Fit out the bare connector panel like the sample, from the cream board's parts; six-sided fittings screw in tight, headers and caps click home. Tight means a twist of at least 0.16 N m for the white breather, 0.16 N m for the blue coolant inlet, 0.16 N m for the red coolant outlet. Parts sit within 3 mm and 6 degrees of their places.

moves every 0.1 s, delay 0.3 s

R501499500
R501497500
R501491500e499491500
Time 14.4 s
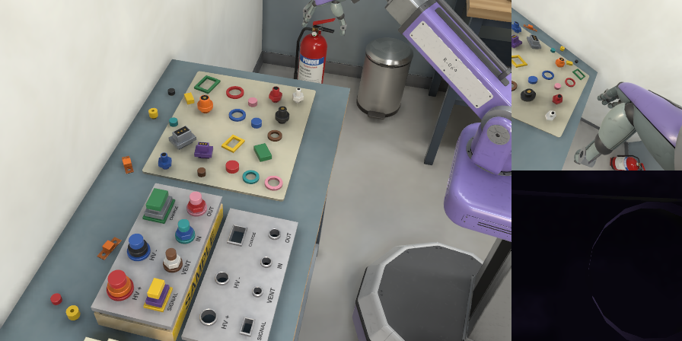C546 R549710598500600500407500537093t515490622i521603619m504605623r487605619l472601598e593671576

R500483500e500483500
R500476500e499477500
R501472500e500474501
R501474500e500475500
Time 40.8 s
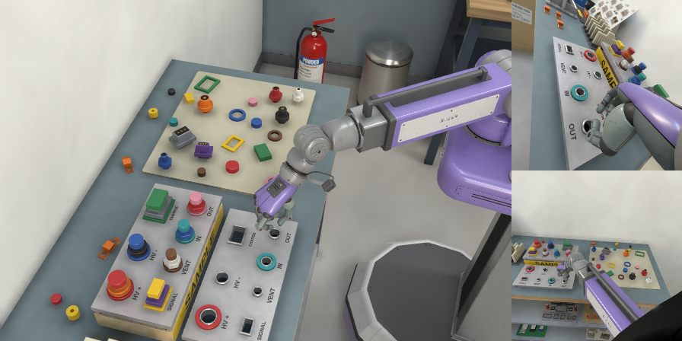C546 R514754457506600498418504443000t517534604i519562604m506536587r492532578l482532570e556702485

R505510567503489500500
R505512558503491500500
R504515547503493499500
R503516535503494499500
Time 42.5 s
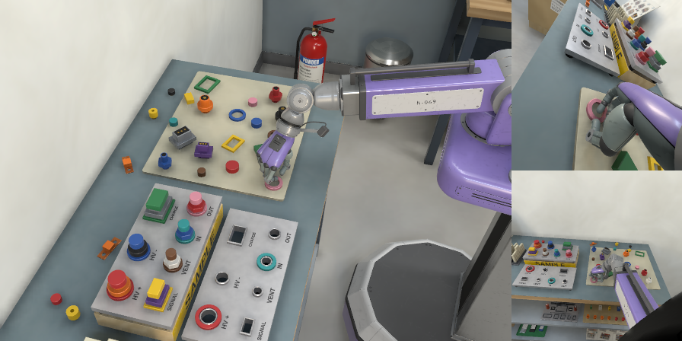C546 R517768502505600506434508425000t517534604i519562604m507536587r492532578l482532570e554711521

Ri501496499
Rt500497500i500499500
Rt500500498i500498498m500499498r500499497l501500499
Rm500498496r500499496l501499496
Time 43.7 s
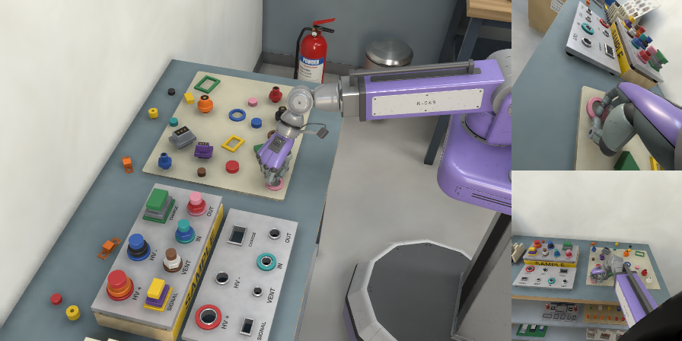C546 R517768502505600506434508425000t518538604i520555603m507533579r492530572l483531563e554713521

R501483476
R500484464
R500486455
R500489451
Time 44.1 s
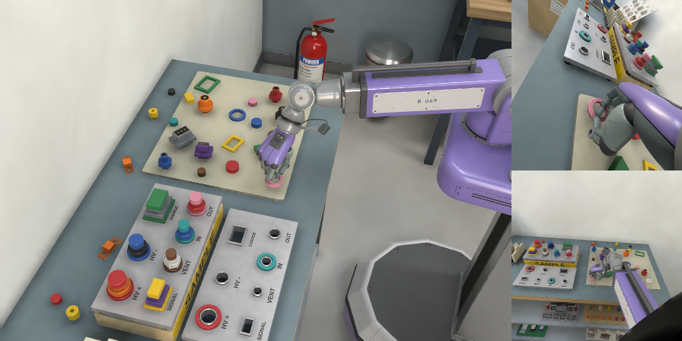C546 R517761496505600506434508425000t518538604i520555603m507533578r492530571l483531563e555707516

R500492450
R500494452499501501500
R500497456
R501499460
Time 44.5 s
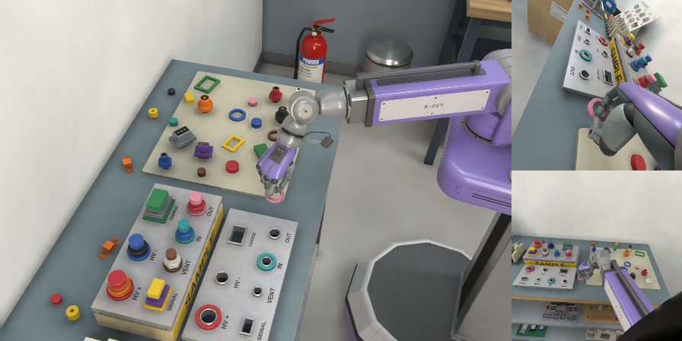C546 R516757476506600507434509425000t518538604i520555603m507533578r492530571l483531563e554703500

R501503468t500504497i500497498m500500499r500500498
R501505476r500500497l501500500
R500507487m500500498l501500499
R500506496
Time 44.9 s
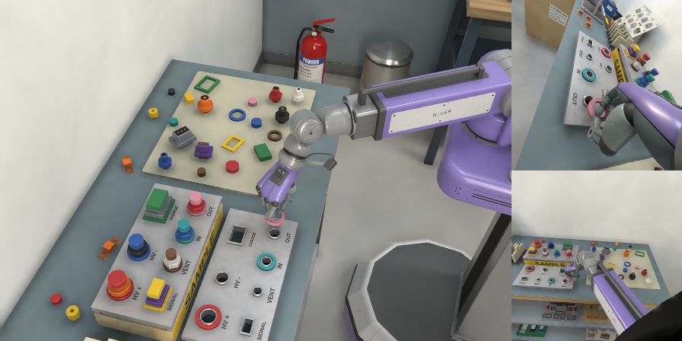C546 R516757461505600507434508426000t518538604i520555603m507533578r492530571l483531563e554703489

R501503500
hold
hold
hold
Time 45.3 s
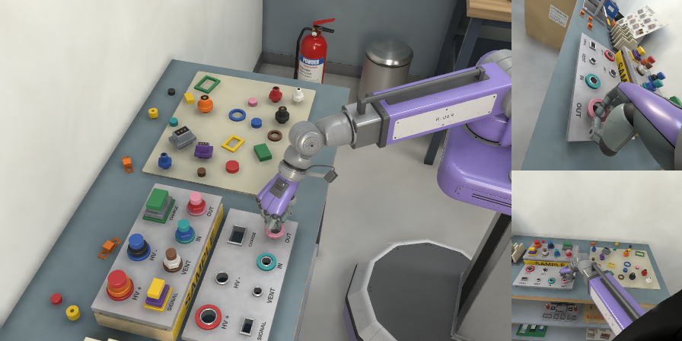C546 R516760456505600506434508426000t517538604i519555603m507533577r492530570l483531562e554705484

R500501501498500499500
R500503501496500497500
R500504501494500495500
R500504501494500495500
R501503501
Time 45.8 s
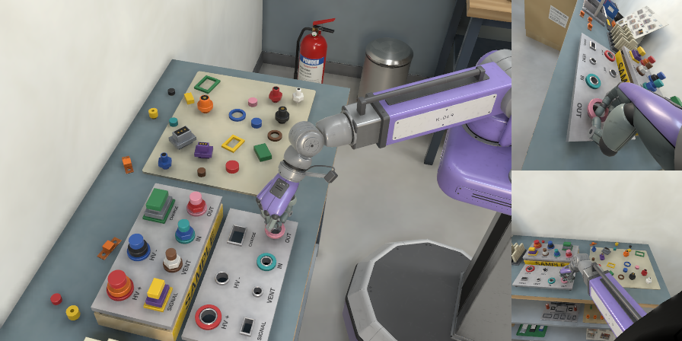C546 R516760456506600504434507425000t517538604i519555603m507533576r492530569l483531562e553706485

R501502501
R501502500
R501502500
R501503501
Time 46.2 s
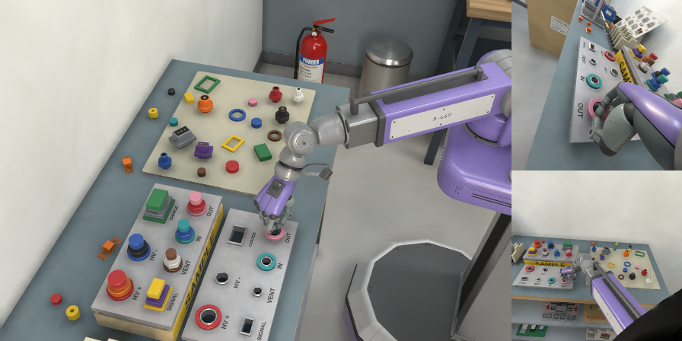C546 R516762456511599498434506425000t517538604i519555603m507533576r492530569l483531562e551708487

R500503501
hold
hold
hold
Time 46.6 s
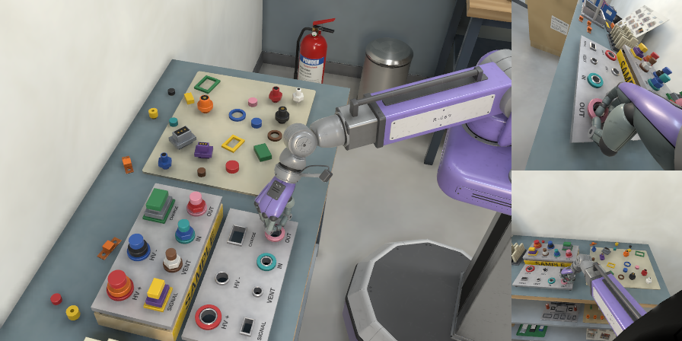C546 R517763455511599498434506425000t517538604i519555603m507533576r492530569l483531562e551709487

R501498501t500502499i500498499
Rt500501500i500499500r500500499
R501498501t500499500i500501500r500500501
Rr499500500
Rt500498500i500502500r500500499
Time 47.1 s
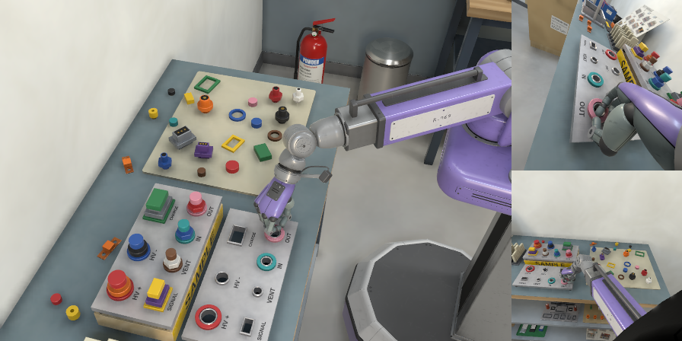C546 R516764456511599498434506425000t517538604i519555603m507533576r492530569l483531562e551709487

Rt500495500i499506501m500501503r500501503l500500503
Rm500502505l500500505
Rt500498500i499504501m500503505l500500505
Rm500501503r499501503l500500504
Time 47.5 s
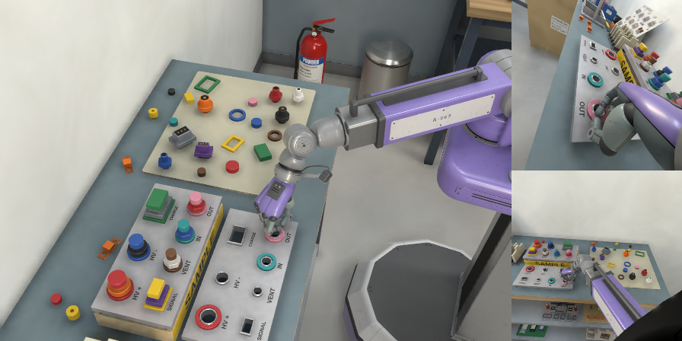C546 R516763456511599498434506425000t517536604i519558604m507533577r492530571l483531562e551709487

Rm500501503r499501503
R501496500l500501502
R501490500m499501503r500500502l500501502
R500485505l500501502
R498484513500502500500m500500502l500501502
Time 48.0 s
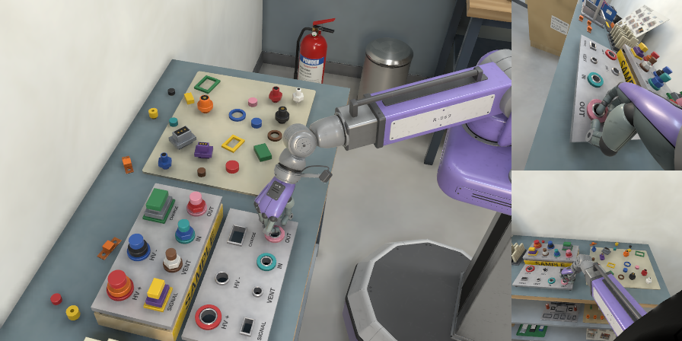C546 R516763456511599498434506425000t517534604i518562605m507535582r491531576l482531567e551709487

R496485526500503500500m500500502l500501502
R492486542501505501500
R490490555501506501500
R488493562502507501500
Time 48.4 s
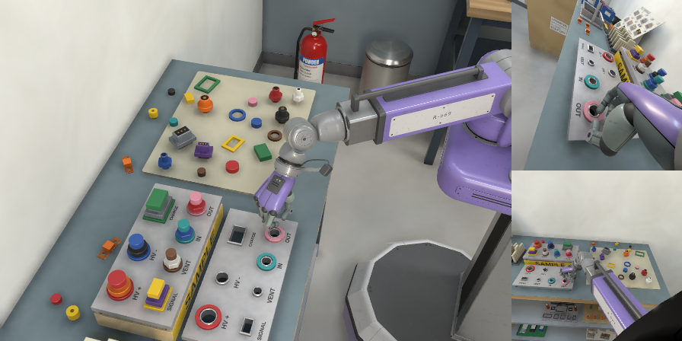C546 R516759457511599498434506426000t517534604i518562605m506536585r491531578l482532569e551705488

R487495565502508501500
R487497566502508501500
R487498567502508501500
R487500567502508501500
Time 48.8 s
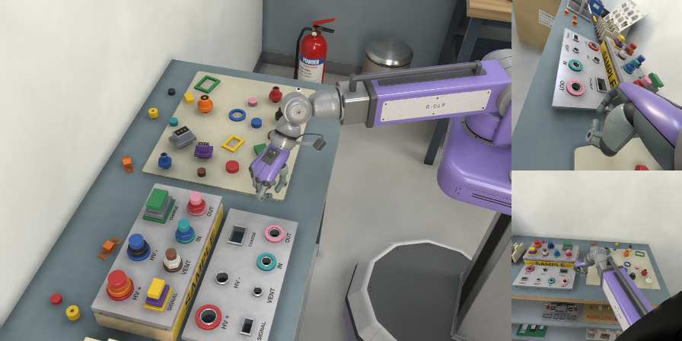C546 R512754478510600498428506431000t517534604i518562605m506536586r491531578l482532570e550702504

R487501567502507501500
R487503567503507500500
R487503567503508500500
R488504566502508501500
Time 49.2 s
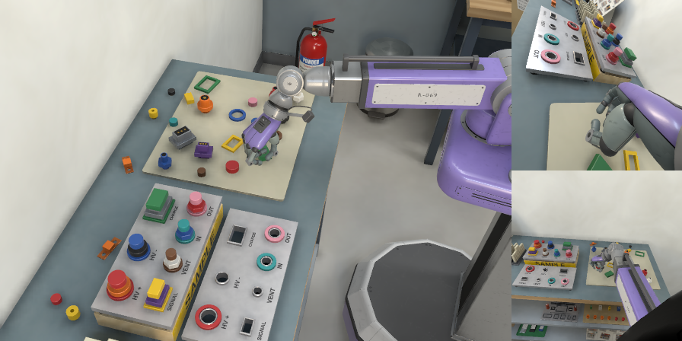C546 R506754505508600499420506440000t517534604i518562605m506536586r491531578l482532570e547701524

R488506566502508501500
R487508565503508501500
R488509562503507501500
R490510555502506500500
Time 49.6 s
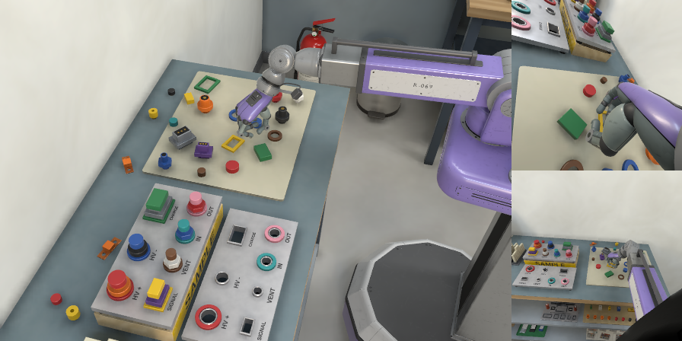C546 R500755533508600500414507449000t517534604i518562605m506536586r491531578l482532570e543702544

R491511546502505500500
R493512535502504500500
R496511524501503501500
R498510514501502501500
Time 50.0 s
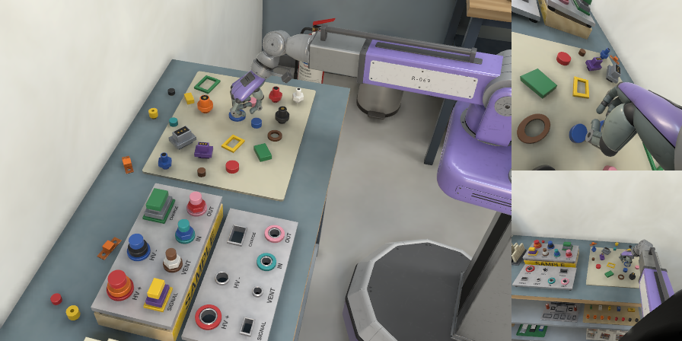C546 R495759558507600502409507458000t517534604i518562605m506536586r491531578l482532570e538705563

R500507506
hold
hold
hold
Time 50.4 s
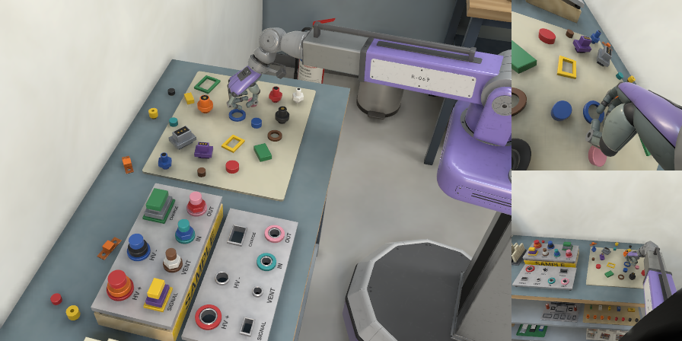C546 R492764569507600503408507463000t517534604i518562605m506536586r491531578l482532570e536709571

hold
hold
R501499499
hold
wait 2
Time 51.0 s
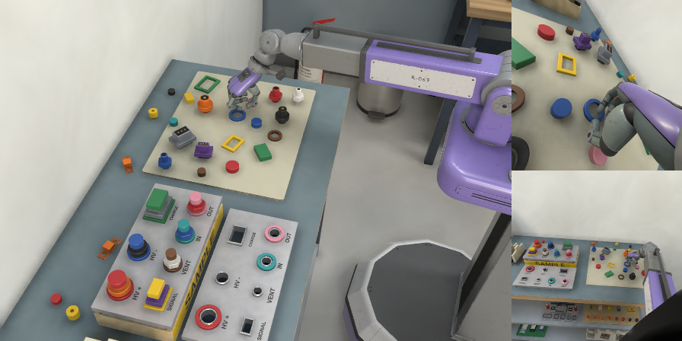C546 R492765570507600503407508463000t517534604i518562605m506536586r491531578l482532570e536710571

R501503500
R501506500
R501507501
R501507501t500502500i500498500
R501506500t500505500i501495499
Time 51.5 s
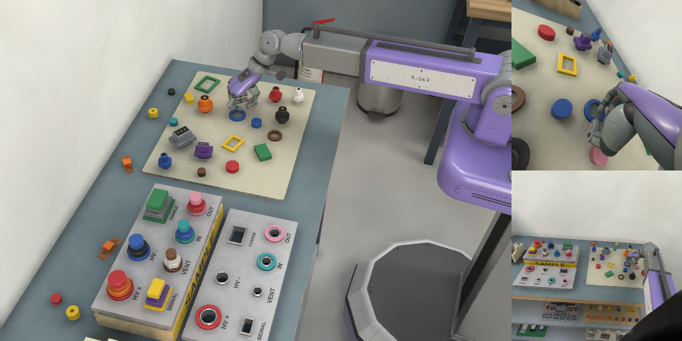C546 R492765569507600503407508463000t517534604i518562605m506536586r491531578l482532570e536711571

R501504500
Ri501495499
Rt500502500i501495499
Rt500498499i500499499
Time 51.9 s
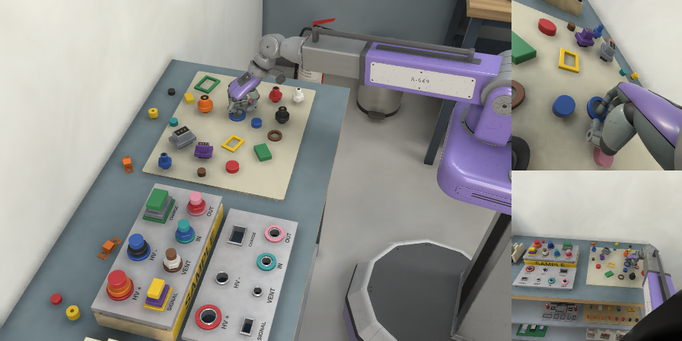C546 R492769570507600503407508463000t517536604i519560604m506536586r491531578l482532570e536713571

Rt500500498i500498498m500499497r500499496l501499498
Rm500498496l501499496
Rt500503499i500497498m500498496r500499496
Rm500498496r500499496l501499496
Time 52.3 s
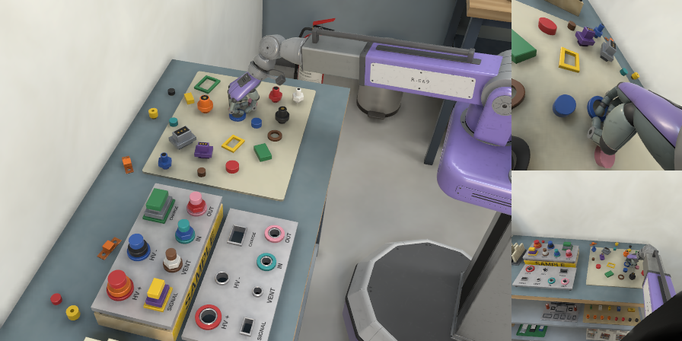C546 R492769570507600503407508463000t517537604i520556603m506536586r491531578l482532570e536714571

R501498500m500498496r500499496l501500496
R501497500m500499496r500499496
R501492500m500499497r500499496l501500498
R501487499t500503498m500500497r500500496
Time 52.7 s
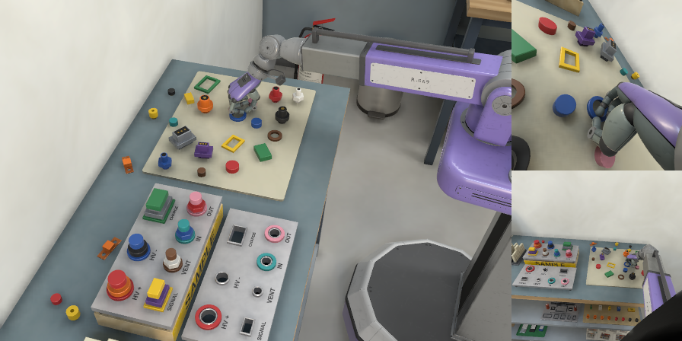C546 R492769570507600503407508463000t517538603i520555602m506534582r492530574l482531566e536714571

R501482495
R501479489
R500478475
R500479462
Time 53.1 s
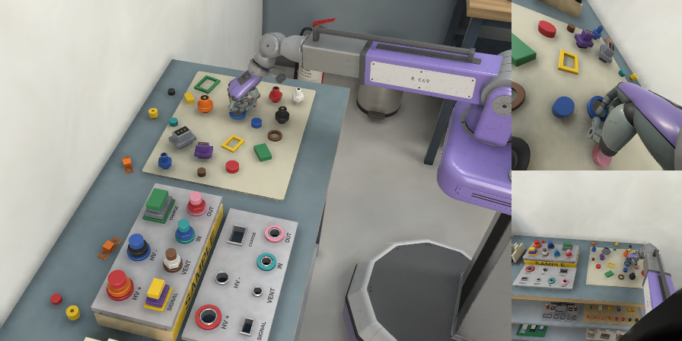C546 R492767569507600503407508463000t517538604i520555602m506533578r492529570l483531562e536712571

R500482453
R500485450
R499488449
R499490448
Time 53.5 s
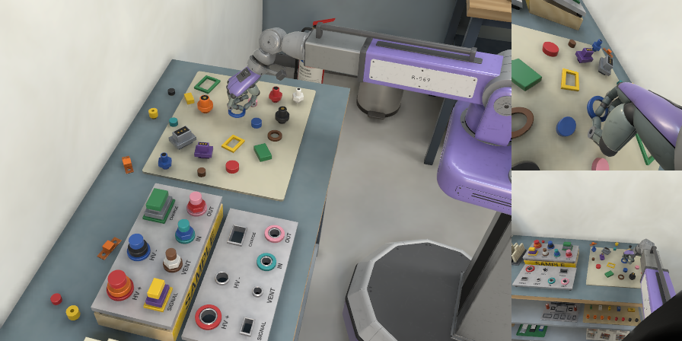C546 R492758560507600503407508463000t517538604i520555602m506533577r492529569l483531561e536704562

R499491447
R499492447499499500500
R499493448
R499493448
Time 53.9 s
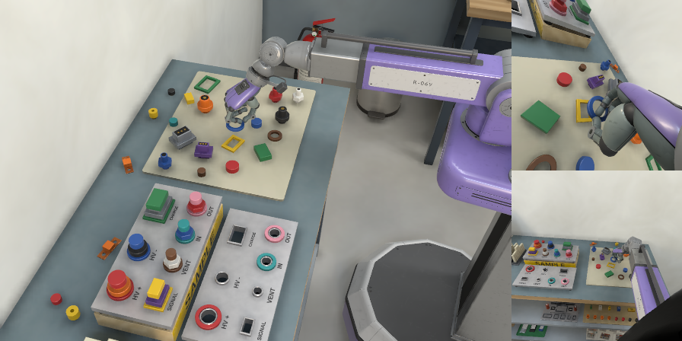C546 R492753538507600504407508463000t517538604i520555602m506533577r492529569l483531561e537700544

R499494447
R499496448
R499497447
R499496448
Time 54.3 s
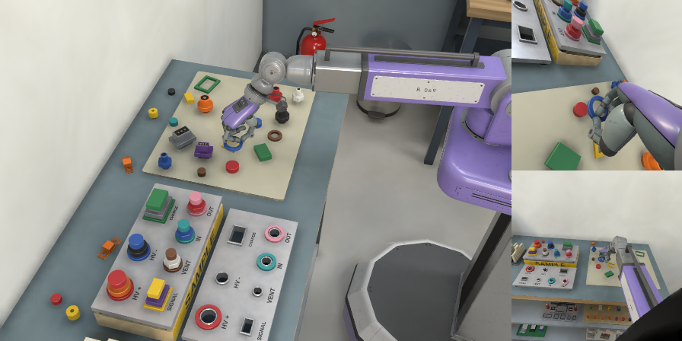C546 R491750516507600504408508462000t517538604i520555602m506533577r492529569l483531561e537698526

R500497448
R500498447
R499499448
R499499448499499500500
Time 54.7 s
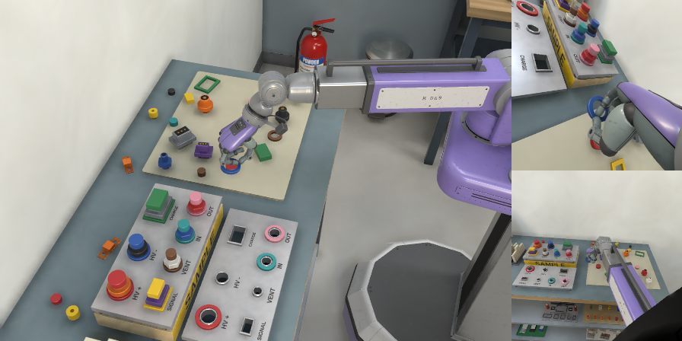C546 R490749491507600504408508462000t517538604i520555602m506533577r492529569l483531561e536697503

R499500448
R499501447
R499502448i500498500m500500499r500500498l501500500
R499503448
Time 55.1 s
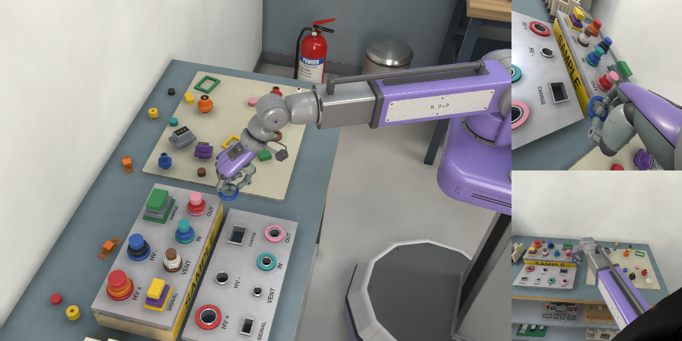C546 R490749471507600503408508462000t517538604i520555602m506533577r492529569l483531561e535697489

R499505448
R499507449
R500508453
R500510458t501503498i501496498
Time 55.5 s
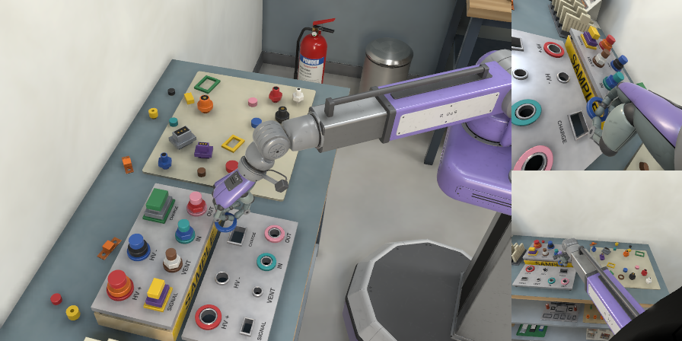C546 R489750449507600503408508462000t517539603i519555603m506533576r492529569l483531561e533698471

R500512469
R500514478500499500500
R500512489
R500508496
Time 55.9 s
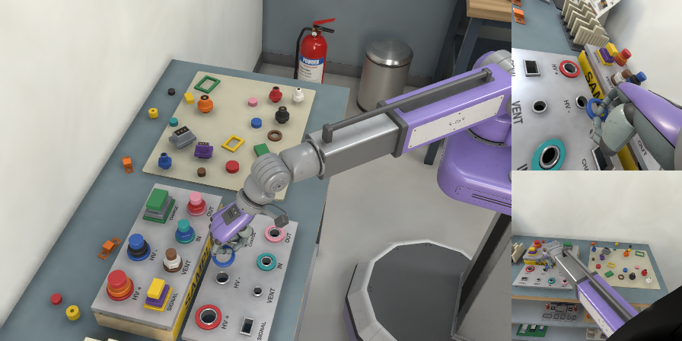C546 R489754429507600503408508462000t517539603i519555604m506533576r492529569l483531561e532701453

hold
R501501501
hold
hold
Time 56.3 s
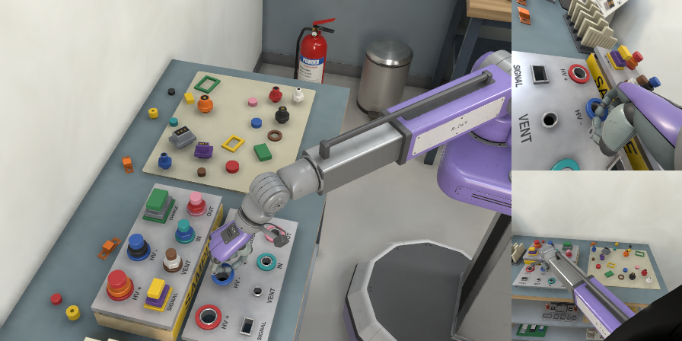C546 R488759423507600504408508461000t518539603i520555604m506533576r492529569l483531561e531705448

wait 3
R500498501
hold
hold
R501499501
hold
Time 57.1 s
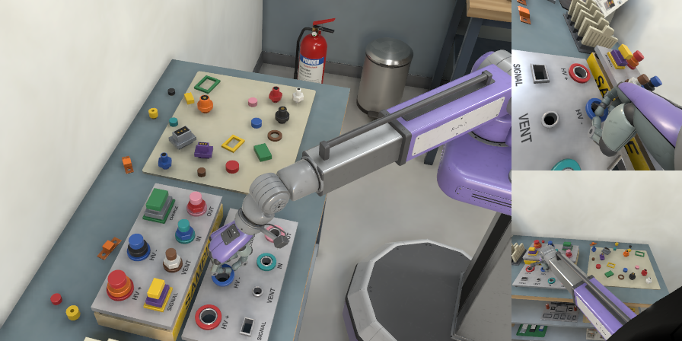C546 R488760423507600503408508461000t518539603i520555604m506533576r492529569l483531561e531706448

R501500501497500502500
R501501502493500504500
R501503502490500505500
R500503502489500506500
R500503502491500505500
